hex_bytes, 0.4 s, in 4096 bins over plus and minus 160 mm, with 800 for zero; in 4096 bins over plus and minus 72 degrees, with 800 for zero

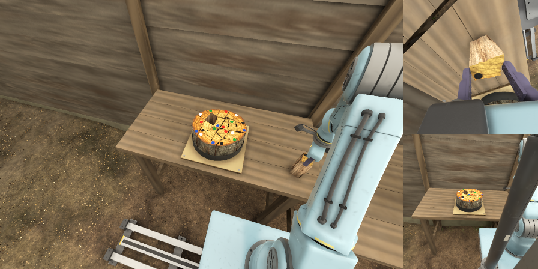R 453 606 375, 1 100 0, -60 0 -80, 52. Base. Camera 733, 0 79 62, 100 0 0

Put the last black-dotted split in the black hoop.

7EB80069980080080068D800800800
